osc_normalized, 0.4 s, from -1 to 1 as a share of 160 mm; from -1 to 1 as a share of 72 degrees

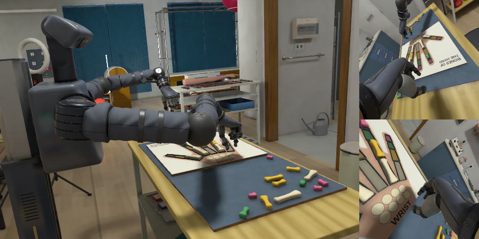R 636 -36 78, 6 -19 -98, 95 30 0, 19, tips 15 23 124, 15 71 125, 7 44 74, -10 41 66, -22 39 58. L 520 410 162, 0 0 -100, -24 97 0, 20, tips 15 -23 125, 15 -71 126, 7 -44 74, -10 -41 66, -21 -39 60. Base. Camera 86 -1029 463, 31 92 -23, 94 -34 -8

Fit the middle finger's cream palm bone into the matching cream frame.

[-0.029, -0.655, -0.003, -0.006, -0.002, 0.319, 0.60, 0.000, 0.000, 0.000, 0.000, 0.000, 0.000, 0.000, 0.000, 0.000, 0.000, 0.000, 0.000, 0.000, 0.000, 0.000, 0.000, 0.000, 0.000, 0.000, 0.000, 0.000, 0.59, 0.000, 0.000, 0.000, 0.000, 0.000, 0.000, 0.000, 0.000, 0.000, 0.000, 0.000, 0.000, 0.000, 0.000, 0.000, 0.000, 0.000, 0.000]
